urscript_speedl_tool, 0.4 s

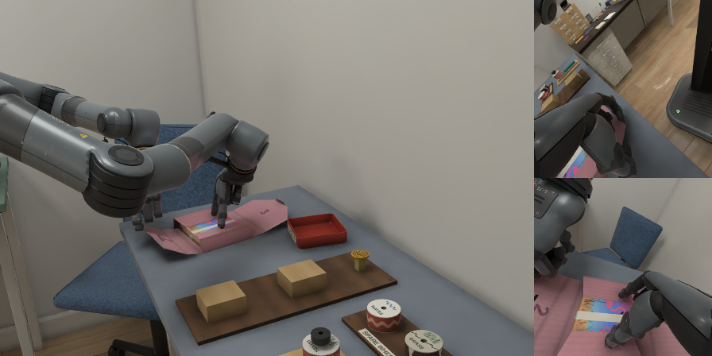R -136 479 1146, -25 96 -10, -17 6 98, 44, tips 17 6 126, 27 87 128, 6 45 63, -14 42 56. L -308 480 1135, -4 98 19, -18 -19 96, 26, tips 17 -18 108, 27 -77 111, 6 -44 75, -13 -40 67. Base. Camera 511, -2 33 95, 100 6 0

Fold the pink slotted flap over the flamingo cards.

speedl(in_tool([0.000, 0.000, 0.000, 0.00, 0.00, 0.00]), a=5) # right
rq_move(144) # right
set_thumb([0.000, 0.000, 0.000]) # right
set_index([0.000, 0.000, 0.000]) # right
set_middle([0.000, 0.000, 0.000]) # right
set_ring([0.000, 0.000, 0.000]) # right
speedl(in_tool([-0.080, 0.044, -0.063, 0.16, 0.05, -0.26]), a=5) # left
rq_move(193) # left
set_thumb([0.000, 0.000, 0.000]) # left
set_index([0.000, 0.003, -0.001]) # left
set_middle([0.000, 0.000, 0.000]) # left
set_ring([0.000, 0.000, 0.000]) # left
set_base([0.000, 0.000, 0.000])
